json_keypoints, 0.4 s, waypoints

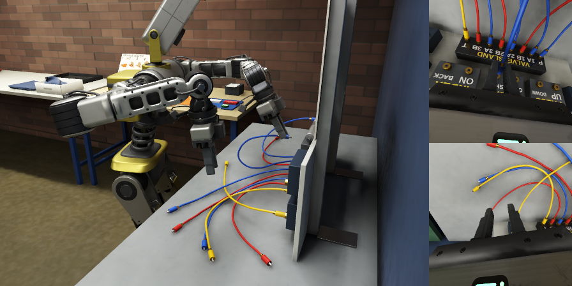R 314 -432 206, 13 0 -99, 0 100 1, 29. L 499 -140 195, 47 -12 -87, 25 97 0, 12. Base. Camera 446 -1173 569, -15 92 -37, 99 16 -1
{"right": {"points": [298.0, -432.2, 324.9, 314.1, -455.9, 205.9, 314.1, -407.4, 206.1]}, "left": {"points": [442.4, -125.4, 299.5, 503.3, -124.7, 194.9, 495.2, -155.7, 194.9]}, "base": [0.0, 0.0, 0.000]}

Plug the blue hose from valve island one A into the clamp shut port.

{"right": {"points": [297.9, -432.1, 325.1, 314.3, -455.6, 206.1, 314.4, -407.1, 206.4]}, "left": {"points": [456.5, -128.0, 284.6, 516.5, -133.5, 180.3, 511.3, -153.3, 180.4]}}
